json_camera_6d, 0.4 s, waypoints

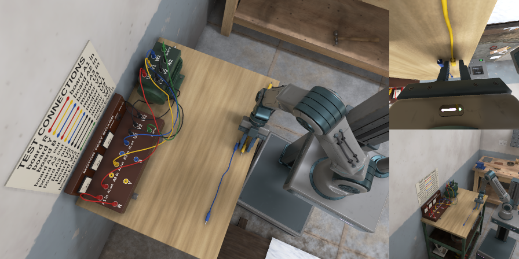R 202 71 1183, -28 81 51, 92 38 -10, 23. Base. Camera 1171, 2 -27 -96
{"arm": {"position": [0.202, 0.071, 1.183], "rotation": [0.277, -0.441, 0.854, 0.918, 0.383, -0.101], "gripper": 0.023}, "base": [0.000, 0.000, 0.000]}

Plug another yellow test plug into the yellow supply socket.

{"arm": {"position": [0.202, 0.072, 1.185], "rotation": [0.277, -0.442, 0.853, 0.918, 0.383, -0.100], "gripper": 0.010}, "base": [0.000, 0.000, 0.000]}
